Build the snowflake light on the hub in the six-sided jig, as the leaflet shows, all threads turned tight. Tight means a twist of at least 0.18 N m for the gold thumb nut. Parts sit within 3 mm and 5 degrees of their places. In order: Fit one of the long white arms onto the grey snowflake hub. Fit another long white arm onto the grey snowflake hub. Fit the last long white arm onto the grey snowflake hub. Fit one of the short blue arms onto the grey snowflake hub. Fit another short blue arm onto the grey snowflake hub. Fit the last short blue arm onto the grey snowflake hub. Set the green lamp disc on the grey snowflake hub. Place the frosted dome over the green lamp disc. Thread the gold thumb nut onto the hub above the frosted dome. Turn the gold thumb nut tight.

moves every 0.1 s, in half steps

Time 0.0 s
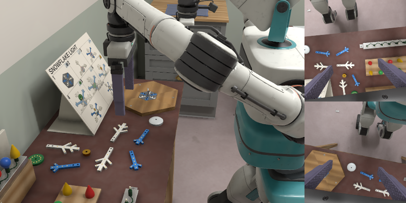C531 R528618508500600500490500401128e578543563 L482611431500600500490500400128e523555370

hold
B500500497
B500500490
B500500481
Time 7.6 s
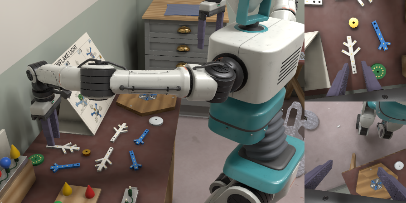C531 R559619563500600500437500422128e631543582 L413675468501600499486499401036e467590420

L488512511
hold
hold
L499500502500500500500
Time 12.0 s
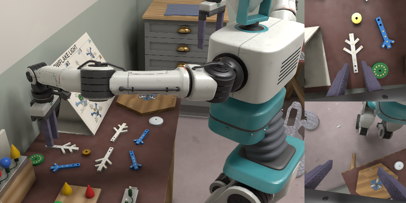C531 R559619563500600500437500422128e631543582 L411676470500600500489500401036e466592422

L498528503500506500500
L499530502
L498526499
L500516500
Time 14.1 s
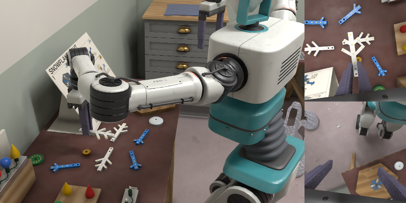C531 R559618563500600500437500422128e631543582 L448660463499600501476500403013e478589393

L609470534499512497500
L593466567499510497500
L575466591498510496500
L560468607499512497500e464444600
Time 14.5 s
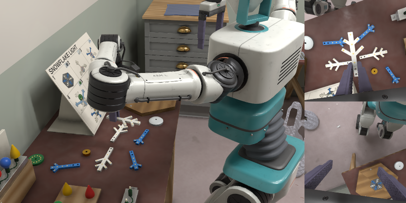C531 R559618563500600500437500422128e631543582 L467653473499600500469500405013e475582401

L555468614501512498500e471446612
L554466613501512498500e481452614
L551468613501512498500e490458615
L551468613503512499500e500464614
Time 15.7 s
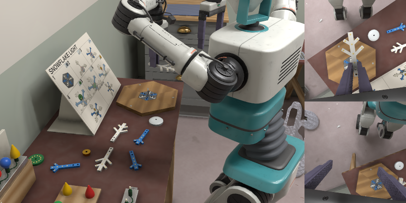C531 R559619563500600500437500422128e631543582 L502638548500600499444499417013e484567476

L509614530503508499500e500550533
L502622508502508501500
L498614499502508501500
L498598499502506501500
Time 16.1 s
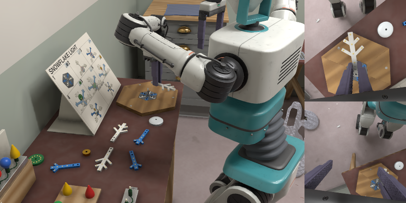C531 R559618563500600500437500422128e631543582 L504661552500600499440500420013e483579482

L498572499
L499546497
L500522500
hold
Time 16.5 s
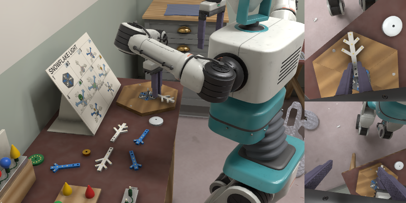C531 R559618563500600500437500422128e631543582 L504675552500600500438500421013e483585483

L498500499
hold
hold
L500500500
L499500502500502500500
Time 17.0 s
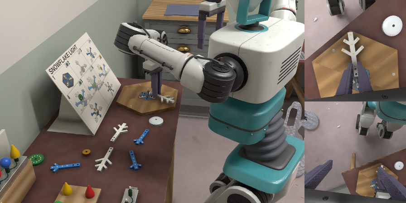C531 R559619563500600500437500422128e631543582 L503675552500600500438500421013e482585483

L495502504
L491504506500502500500
L491504506500502500500
L496506502
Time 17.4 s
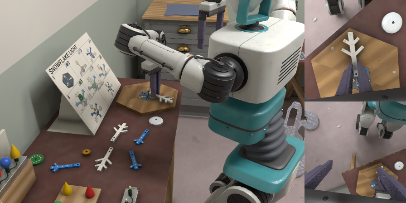C531 R559619563500600500437500422128e631543582 L502676553500600500437500422013e483586484

L500510500
L500512500
L500510500
L500510500
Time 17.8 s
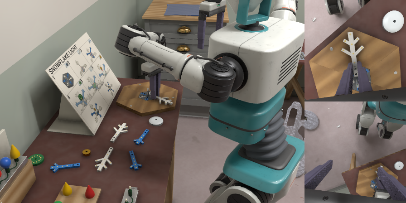C531 R559619563500600500437500422128e631543582 L502678553500600500437500422013e483587484

L500508500
hold
hold
L500500500500500500510
hold
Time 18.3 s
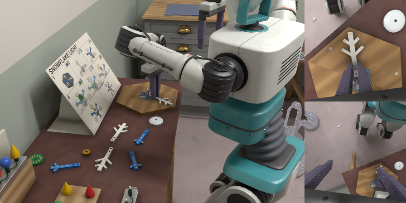C531 R559619563500600500437500422128e631543582 L502679553500600500437500422013e483588484

hold
hold
L500492500
L500470500500496500500
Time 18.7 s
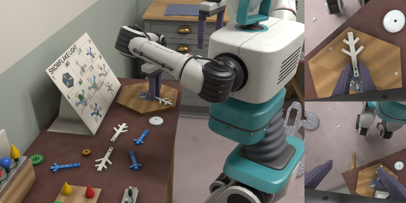C531 R559619563500600500437500422128e631543582 L502678553500600500437500422023e483587484

L498442496500488500513
L491418480500472500500e494444472
L482418458500456500500
L465446425500446500500
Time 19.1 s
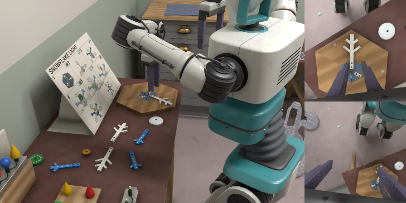C531 R559619563500600500437500422128e631543582 L500665550499600501450500413036e481577477

L455478400498438499500
L450504389498432499500
L448518388498428499500e469484397
L448522388498424499500e475488394
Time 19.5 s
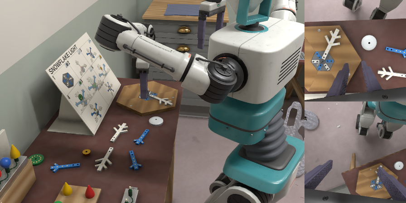C531 R559619563500600500437500422128e631543582 L489662525500600501504501400036e472571455

L451522388498424499500e482496391
L451522388498424499500e489502391
L450522389498424499500e493522389
L450520389498426499500e497544379
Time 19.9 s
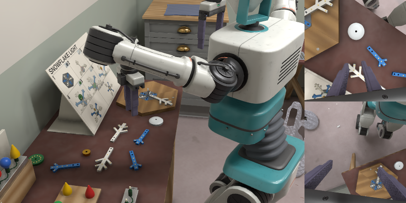C531 R559619563500600500437500422128e631543582 L478666500500600501559500419036e470573429

L450522389497430501500e506556376
L450522389497434501500e518564379
L452522393497440501500e529562388
L454522404497452501500e535544408
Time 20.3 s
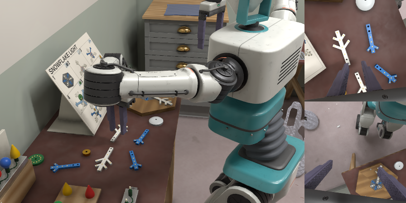C531 R559618563500600500437500422128e631543582 L468671475500600501591500458036e474587402

L463522424499466502500e532536435
L476522452499480502500e521530459
L488520474497490501500
L495512490
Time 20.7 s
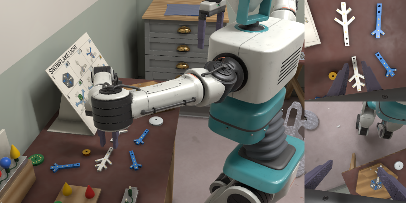C531 R559618563500600500437500422128e631543582 L462676463500600500597500476036e479593392

hold
hold
L498512496500500500500
L497526493500498500500
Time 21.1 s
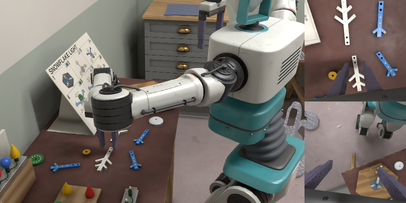C531 R559619563500600500437500422128e631543582 L462677463500600500597500476036e479593392

L499530494
L499526497
L500516500
L500506500500500500464
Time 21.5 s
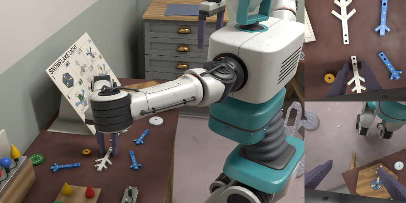C531 R559619563500600500437500422128e631543582 L462683462500600500597500477036e479594392

hold
L500500500
hold
hold
hold
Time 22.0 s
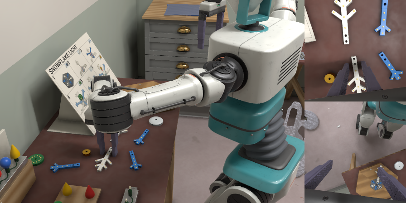C531 R559619563500600500437500422128e631543582 L462683462500600499597500477024e478594392

hold
hold
L500496500
L500476500502502501500
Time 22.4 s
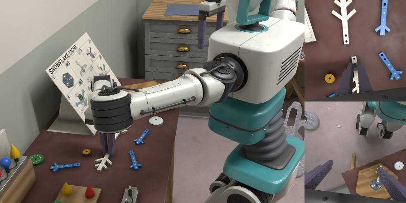C531 R559619563500600500437500422128e631543582 L462682462500600500597500476013e479594392

L498454506502504501500
L499436531500510500500
L498432558498518499500
L496452588498526499500
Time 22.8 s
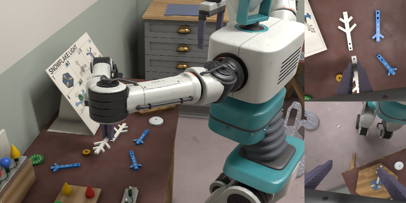C531 R559618563500600500437500422128e631543582 L461670468500600500595500469013e476591396

L495476611500530500500e455460607
L496492621500532500500e462466616
L498498622502532501500e472480618
L503502621503534499500e481492619
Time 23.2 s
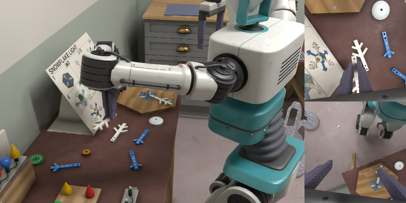C531 R559619563500600500437500422128e631543582 L460667494500600499585499447013e468584422

L510502621503536499500
L523502619502538501500
L535502615502538501500
L547502611502536501500
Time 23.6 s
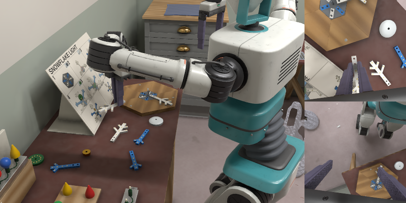C531 R559619563500600500437500422128e631543582 L465667521501600499566499425013e467584448

L555502607502534501500
L559504604502532501500e533506600
L559506604503528499500e542506598
L552514593503524499500e542518586
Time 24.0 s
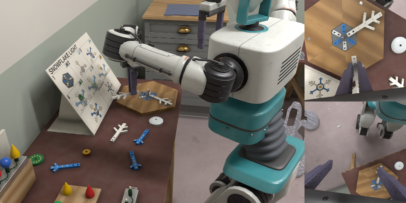C531 R559618563500600500437500422128e631543582 L479668547501600499544499410013e475586471

L542524575502518501500
L524530544502512501500
L510530518
L501520506
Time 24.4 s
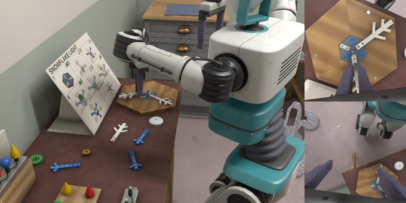C531 R559619563500600500437500422128e631543582 L484674555500600500537499407013e481591482

hold
hold
hold
L499502497500502500500
L498506499500504500500
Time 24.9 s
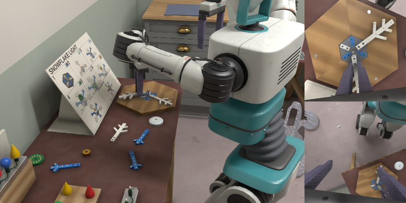C531 R559619563500600500437500422128e631543582 L484675555500600500537500407013e481592482

L500510500500504500500
L500512500
L500512500
L500512500
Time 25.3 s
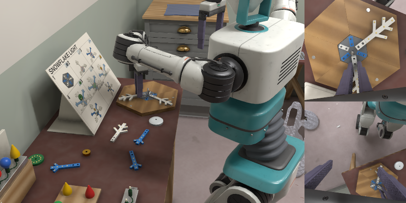C531 R559619563500600500437500422128e631543582 L484677555500600500535500406013e481593482

L500510500
hold
hold
L500502500500500500510
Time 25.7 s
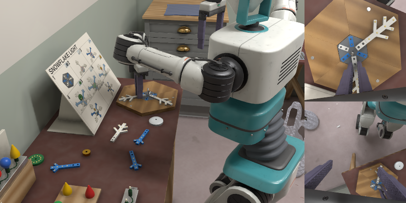C531 R559618563500600500437500422128e631543582 L484679555500600500535500406013e481594482

hold
hold
hold
L500492500
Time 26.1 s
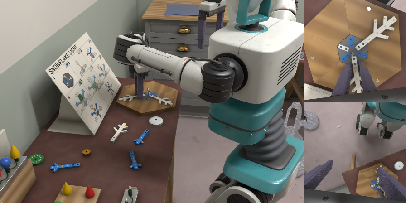C531 R559619563500600500437500422128e631543582 L484679555500600500535500406023e481594483

L500470500500498500500
L499444494500492500513
L494420480500484500500
L487416454500474500500
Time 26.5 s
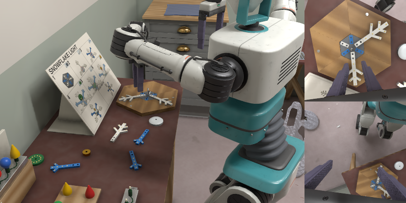C531 R559619563500600500437500422128e631543582 L483665552500600500543500410036e479588479

L476448418500466500500
L469486392499460497500
L465514380499458497500e459486390
L465526380498456499500
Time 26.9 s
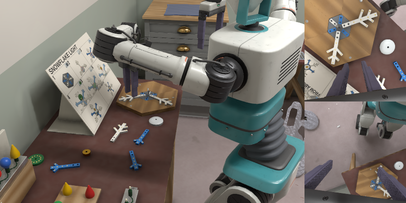C531 R559618563500600500437500422128e631543582 L476663529500600501569501427036e470581458

L468530380498454499500
L465530380498456499500
L465530380498458499500
L467530384498462499500e504510391
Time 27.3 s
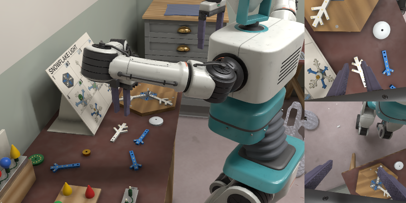C531 R559619563500600500437500422128e631543582 L469669502500600501589500454036e467583432

L472530396497470501500
L476528416497478501500
L483528444498486499500
L491524470498492499500
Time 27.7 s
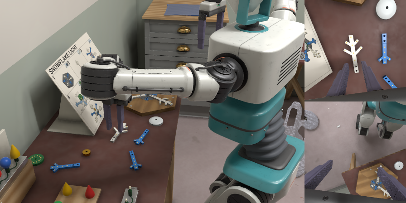C531 R559618563500600500437500422128e631543582 L465675486500600501595500468036e469586414

L498512489
hold
hold
hold
L499514502
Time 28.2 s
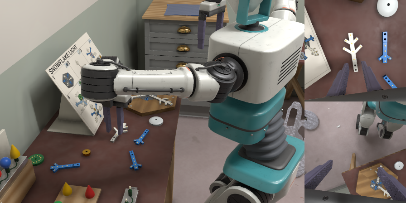C531 R559619563500600500437500422128e631543582 L465676485500600500595500469036e469587413

L499526502
L499530502
L500526500
L500516500
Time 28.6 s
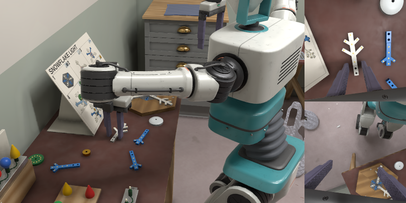C531 R559619563500600500437500422128e631543582 L464682486500600500595500469036e468589415

L500508500500500500464
hold
hold
hold
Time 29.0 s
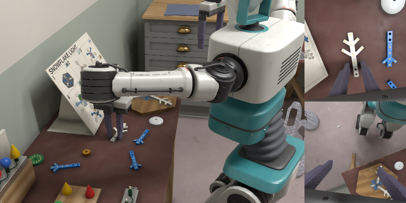C531 R559619563500600500437500422128e631543582 L464683486500600500595500469020e468590415

hold
hold
L500496500
L501478506
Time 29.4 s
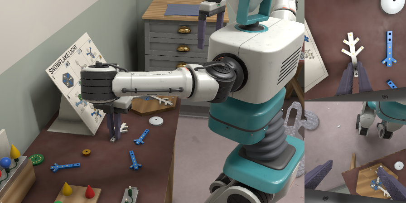C531 R559619563500600500437500422128e631543582 L464682486500600500595500469013e468590415

L505462518
L519454545500498500500
L528454575e491470570
L537462595500496500500e492468597
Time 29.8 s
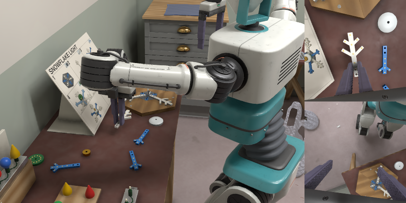C531 R559619563500600500437500422128e631543582 L469673498500600500595500470013e467585423

L540468604500494500500
L541470607500494500500
L541472607503494499500
L541472610503494499500
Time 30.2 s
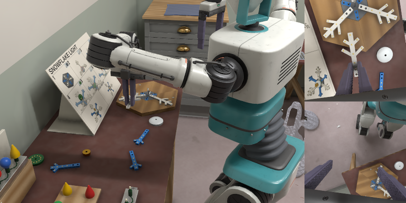C531 R559618563500600500437500422128e631543582 L478666522500600500597500475013e468581447

L540472609502494501500
L541472607502494501500
L541472607502494501500e545492600
L540472609502494501500e554496601
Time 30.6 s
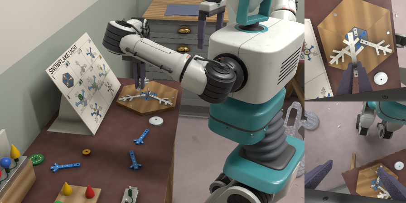C531 R559619563500600500437500422128e631543582 L487660546500600499598500479013e476580470

L540478609502494501500e561508598
L538504603503494499500e565520594
L533532593502496501500e567538584
L521558563502496501500e549548557
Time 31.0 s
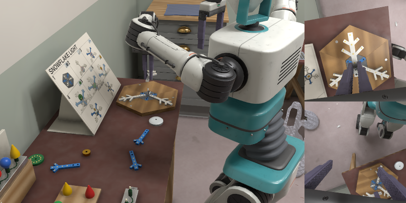C531 R559619563500600500437500422128e631543582 L495662567501600499599499483013e490585492

L508574531
L498564511
L497544501502498501500
L500520500
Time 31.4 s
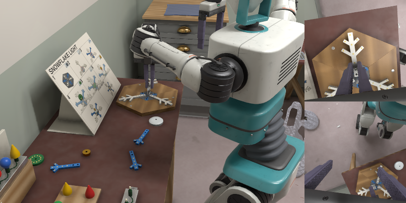C531 R559618563500600500437500422128e631543582 L496674570500600500599500485013e494593496

hold
L498500499
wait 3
L500502500
L500508500500502500500
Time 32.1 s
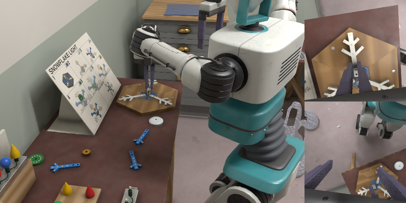C531 R559619563500600500437500422128e631543582 L495675570500600500599500485013e494593496

L500512500500504500500
L500512500
L500510500
L500510500
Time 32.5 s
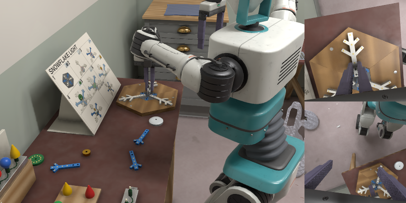C531 R559619563500600500437500422128e631543582 L495677570500600500599500483013e494595496

L500510500
hold
L500502500
hold
hold
L500500500500500500510
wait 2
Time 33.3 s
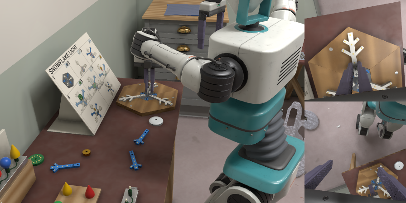C531 R559619563500600500437500422128e631543582 L495679570500600500599500483013e494595496

hold
hold
hold
L500496500
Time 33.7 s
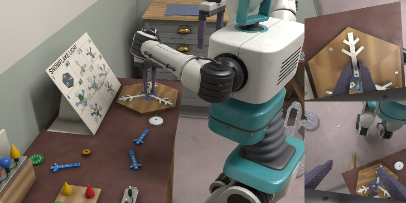C531 R559619563500600500437500422128e631543582 L495679570500600500599500483023e494595496

L500476500
L500452500500502500513
L500428500500504500500
L500410493500504500500
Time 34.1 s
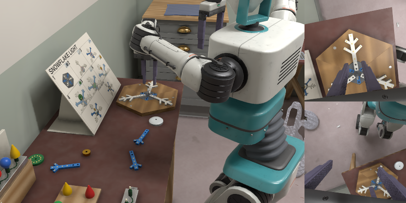C531 R559619563500600500437500422128e631543582 L496666570500600500598500481036e493590495

L499406471500506500500
L497418446500508500500
L495460416498508499500
L496500395498508499500
